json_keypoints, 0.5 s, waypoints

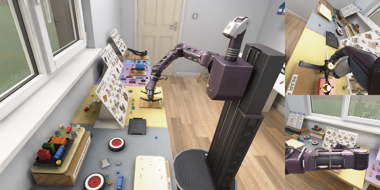R 460 -170 93, 0 0 -100, 46 89 0, 20, tips 12 22 104, 19 54 105, 5 55 104, -8 33 49, -18 34 44. Base. Camera 489 914 734, 3 -86 -50, -100 -5 3
{"arm": {"points": [459.7, -170.5, 213.1, 451.0, -188.2, 93.0, 469.1, -152.7, 93.1], "thumb": [11.8, 22.2, 104.0], "index": [19.1, 54.5, 105.1], "middle": [5.0, 54.9, 104.4], "ring": [-7.8, 33.3, 48.8], "little": [-18.2, 33.8, 43.9]}, "base": [0.0, 0.0, 0.000]}

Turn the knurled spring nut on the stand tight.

{"arm": {"points": [459.5, -172.2, 212.9, 462.2, -193.3, 92.9, 457.6, -150.9, 92.9], "thumb": [11.9, 21.1, 104.6], "index": [19.6, 56.2, 105.3], "middle": [4.9, 56.7, 105.5], "ring": [-7.8, 33.3, 51.8], "little": [-18.2, 32.8, 46.1]}}
